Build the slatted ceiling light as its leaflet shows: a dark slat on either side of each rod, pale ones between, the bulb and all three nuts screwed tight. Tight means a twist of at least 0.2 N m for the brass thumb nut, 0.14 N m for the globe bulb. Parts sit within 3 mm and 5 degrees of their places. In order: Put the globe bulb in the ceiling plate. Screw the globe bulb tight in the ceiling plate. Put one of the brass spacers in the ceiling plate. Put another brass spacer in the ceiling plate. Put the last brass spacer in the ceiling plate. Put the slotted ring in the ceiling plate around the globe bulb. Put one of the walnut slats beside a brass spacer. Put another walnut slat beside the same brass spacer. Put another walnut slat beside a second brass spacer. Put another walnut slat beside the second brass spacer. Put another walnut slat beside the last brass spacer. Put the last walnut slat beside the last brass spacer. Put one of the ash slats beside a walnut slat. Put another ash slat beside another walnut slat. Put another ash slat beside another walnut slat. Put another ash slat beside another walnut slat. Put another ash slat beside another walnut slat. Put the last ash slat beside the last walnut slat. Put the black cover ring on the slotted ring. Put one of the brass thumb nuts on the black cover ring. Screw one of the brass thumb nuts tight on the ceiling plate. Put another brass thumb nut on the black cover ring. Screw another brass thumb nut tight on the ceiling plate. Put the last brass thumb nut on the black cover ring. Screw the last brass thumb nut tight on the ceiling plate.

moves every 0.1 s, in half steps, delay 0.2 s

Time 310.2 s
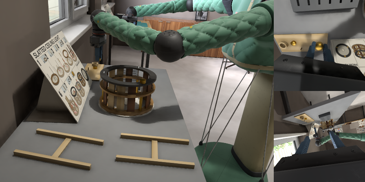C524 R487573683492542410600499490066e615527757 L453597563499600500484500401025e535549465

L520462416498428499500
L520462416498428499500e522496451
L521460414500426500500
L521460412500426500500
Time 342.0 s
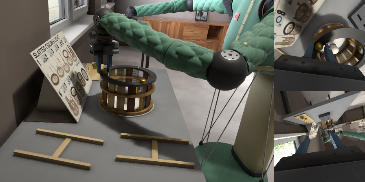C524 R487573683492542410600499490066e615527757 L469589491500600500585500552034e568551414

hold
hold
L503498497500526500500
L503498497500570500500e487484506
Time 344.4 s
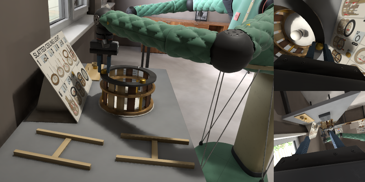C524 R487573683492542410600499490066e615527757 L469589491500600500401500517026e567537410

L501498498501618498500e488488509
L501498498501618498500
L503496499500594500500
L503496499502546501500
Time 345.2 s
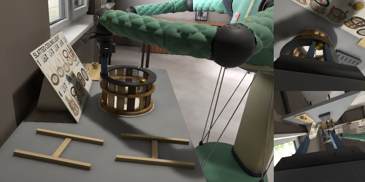C524 R487573683492542410600499490066e615527757 L469589491500600500475500597025e566533409

L503496499500544500500
L503496499500554500500
L503498499500556500500
L503498499500556500500e490496509
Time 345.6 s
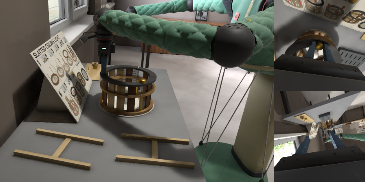C524 R487573683492542410600499490066e615527757 L469589491500600500494500600026e566533409

L503498499500556500500
L501498498502554501500
L501498498502554501500
L501498498500534500500
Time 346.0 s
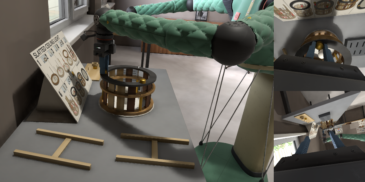C524 R487573683492542410600499490066e615527757 L470589491500600500533500594025e566531409

hold
L503496499
hold
L503496499500500500511
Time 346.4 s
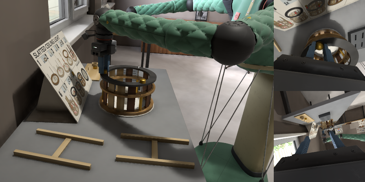C524 R487573683492542410600499490066e615527757 L469589491500600500551500586025e566531409

hold
hold
hold
L501496498
L501478498
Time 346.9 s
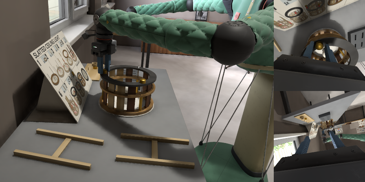C524 R487573683492542410600499490066e615527757 L469588491501600500551500586036e566531409

L502454501e488484509
L501430509502494501500e483470511
L497422525500482500500
L489434553500462500500
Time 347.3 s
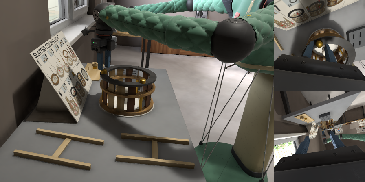C524 R487573683492542410600499490066e615527757 L469583492500600500551500586036e566529409

L481460580500444500500
L477490598500432500500
L478510603500428500500
L477522604500424500500e437518586
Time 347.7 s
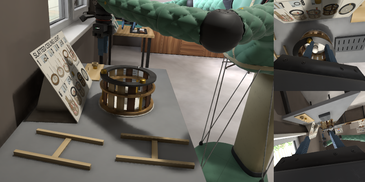C524 R487573683492542410600499490066e615527757 L466572505500600500522500598036e559525416

L477522604499424502500
L478524607499424502500
L478526607499424502500
L475526608500422500500
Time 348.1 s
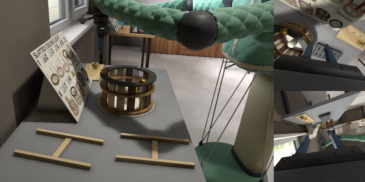C524 R487573683492542410600499490066e615527757 L461576527500600500468500595036e547527431

L475526608500422500500e450522607
L476524606499424502500e453518611
L475522608499424502500e458520615
L476524606501424503500e465526615
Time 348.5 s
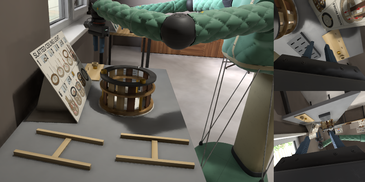C524 R487574683492542410600499490066e615527757 L455583550501600500423501563036e538532450

L476524606501424503500e466524622
L476526606499424502500e473526626
L477528604499426502500e476522630
L478538601499428502500e485526629
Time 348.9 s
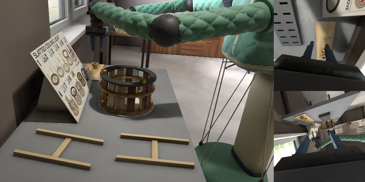C524 R487573683492542410600499490066e615527757 L449588573500600500401500513036e530536471

L480548595501432503500e490530626
L485566577502444501500e499536614
L489574553501460503500
L494568528499476502500
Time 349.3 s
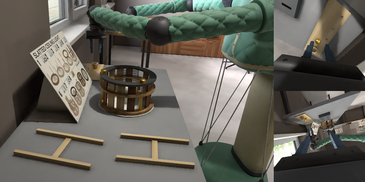C524 R487574683492542410600499490066e615527757 L444598594501600500407500463036e527541495

L498552510
L501524498
L503506499502500501500
hold
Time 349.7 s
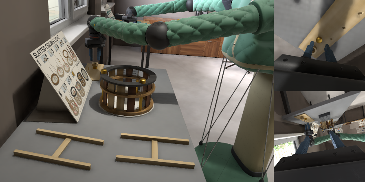C524 R487573683492542410600499490066e615526757 L443611600500600499414500450036e528547505

hold
L504512499
L505526498
L503536497
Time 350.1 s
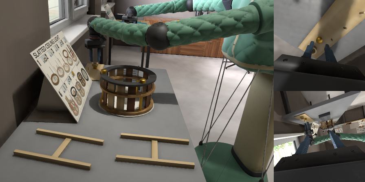C524 R487573683492542410600499490066e615526757 L443611600500600500414500450036e528548506

L501536498
L503534499
L503526499
L503512497
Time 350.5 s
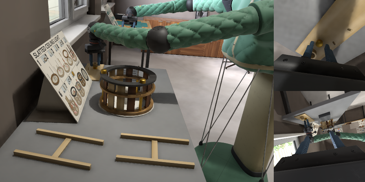C524 R487573683492542410600499490066e615526757 L443620600500600500414500450036e529552507

L503502497
hold
L501496498500500500464
hold
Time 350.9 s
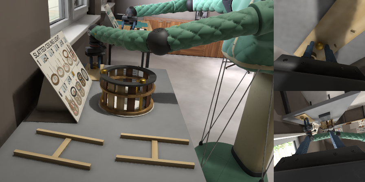C524 R487573683492542410600499490066e615526757 L443623600500600500414500450036e530554507

hold
hold
hold
hold
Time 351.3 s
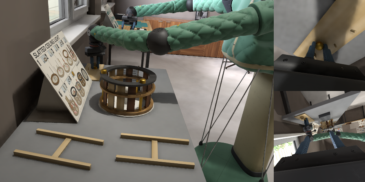C524 R487573683492542410600499490066e615526757 L443623600500600500414500450025e530554508

hold
hold
L503494499
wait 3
L503474497e496486518
L506450496499498502500e492476510
L512420485499488502500e491470490
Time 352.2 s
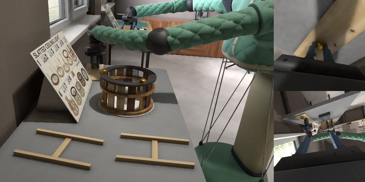C524 R487573683492542410600499490066e615526757 L443623600500600500414500450025e530554508

L522406474500476500500e493472474
L537404452501458498500e496478445
L551420436501440498500e503490429
L560436422501428498500
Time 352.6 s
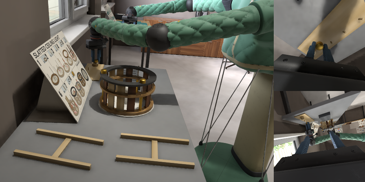C524 R487574683492542410600499490066e615527757 L445609597499600500418499443025e528548500

L564446419501424498500
L565458415501422498500
L564462419501422498500
L566464418499422497500e528516423
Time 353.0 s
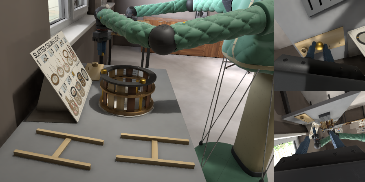C524 R487573683492542410600499490066e615527757 L456595583499600500454500411025e531547479

L566462418499422497500e529512426
L567462416498422499500e531510426
L565462415500422500500e530484417
L564462417501422498500e532476418
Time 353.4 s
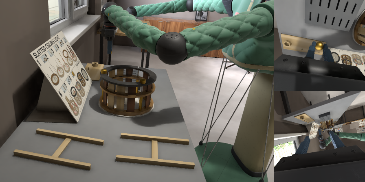C524 R487573683491542410600499490066e615527757 L469587566499600500508500400025e537550460

L566460413501420498500e533462416
L566466418501422498500e536462419
L565462415500420500500e541472423
L567462416501420498500
